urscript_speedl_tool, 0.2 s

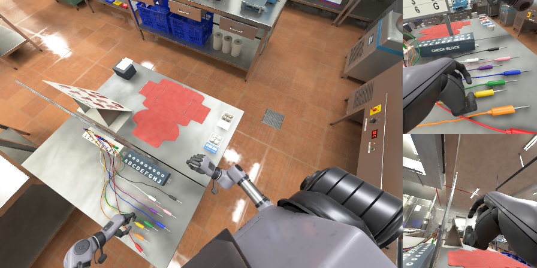R -70 686 107, -93 28 24, -16 -89 42, 8, tips 15 30 108, 22 63 109, 5 43 74, -11 40 66, -27 38 60. L -361 829 -184, 40 90 -16, -24 -6 -97, 9, tips 16 -29 109, 22 -63 109, 5 -43 74, -11 -40 66, -27 -37 60. Base. Head -34 69. Camera 861, 0 93 36, 100 0 0

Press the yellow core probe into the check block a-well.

speedl(in_tool([0.000, 0.000, 0.000, 0.00, 0.00, 0.00]), a=5) # right
rq_move(233) # right
set_thumb([0.000, 0.000, 0.000]) # right
set_index([0.000, 0.000, 0.000]) # right
set_middle([0.000, 0.000, 0.000]) # right
set_ring([0.000, 0.000, 0.000]) # right
set_little([0.000, 0.000, 0.000]) # right
speedl(in_tool([-0.019, -0.008, -0.007, -0.01, 0.00, 0.04]), a=5) # left
rq_move(229) # left
set_thumb([0.000, 0.000, 0.000]) # left
set_index([0.000, 0.000, 0.000]) # left
set_middle([0.000, 0.000, 0.000]) # left
set_ring([0.000, 0.000, 0.000]) # left
set_little([0.000, 0.000, 0.000]) # left
set_base([0.000, 0.000, 0.00])
set_head([0.00, 0.00])
